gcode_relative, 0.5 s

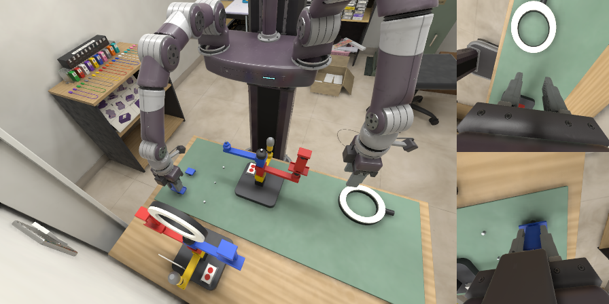R 547 -162 60, -1 0 -100, -1 -100 0, 29. L 382 397 203, 0 0 -100, 98 21 0, 39. Base. Camera 806 265 765, -53 -33 -78, -41 90 -11

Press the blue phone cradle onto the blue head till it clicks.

T1 G91 G1 X-23.5 Y29.4 Z58.6 A0.4 B-0.3 C-0.5 S0.3
